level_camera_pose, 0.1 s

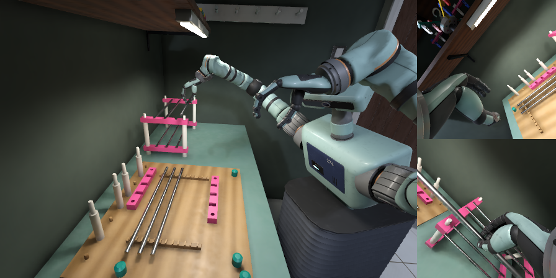R -86 243 952, -3 100 -3, -100 -3 4, 8, tips 12 32 105, 18 53 106, 3 52 106. L 130 126 383, -42 91 -1, 91 42 3, 43, tips 9 -11 104, 18 -67 106, 4 -67 105. Base. Camera 512, 2 42 91, 100 -4 0
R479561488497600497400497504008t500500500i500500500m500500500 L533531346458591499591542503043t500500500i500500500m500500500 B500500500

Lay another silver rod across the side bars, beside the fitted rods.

R474562500498600497400498504000t500506498i500498499m500495498 Li500501500m500500501
